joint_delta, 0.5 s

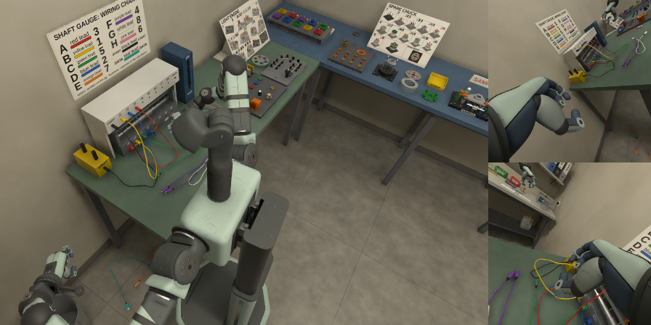R joints 154 33 -45 116 -64 -31 -63, 391 -304 1101, 4 42 -91, 67 66 34, 13, tips 14 21 91, 14 58 92, 5 37 63, -8 34 55. L joints 148 101 49 117 59 -32 -98, 393 301 1100, 4 -41 -91, -67 67 -33, 14, tips 14 -21 90, 14 -58 92, 5 -37 62, -8 -34 56. Torso joints 808. Base. Camera -158 461 2106, 19 -59 -79, -91 -40 8

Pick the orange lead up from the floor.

R499499501501501502499501t500499500i500500500m500500501r500500500 L500500500499500500499499t500500500i500500500m500500500r500500500 B489533431
